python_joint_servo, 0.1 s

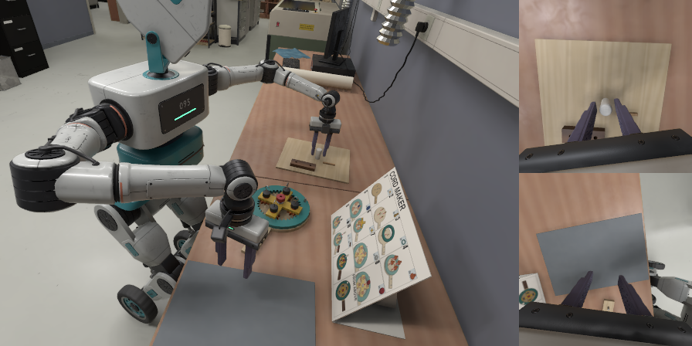R joints 112 48 -113 96 -76 82 135, 484 -262 141, 0 0 -100, -100 1 0, 60. L joints 87 70 -97 75 -89 80 -64, 469 524 41, 0 0 -100, 93 37 0, 42. Torso joints 244. Base. Camera 690 -639 730, -32 74 -59, 89 45 8
right.servo_j([1.952, 0.834, -1.967, 1.682, -1.327, 1.440, 2.362])
right.gripper.move(0.060)
left.servo_j([1.519, 1.229, -1.692, 1.309, -1.547, 1.402, -1.114])
left.gripper.move(0.042)
torso.move(0.244)
base.move(0.000, 0.000, 0.000)

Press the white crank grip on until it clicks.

left.gripper.move(0.002)
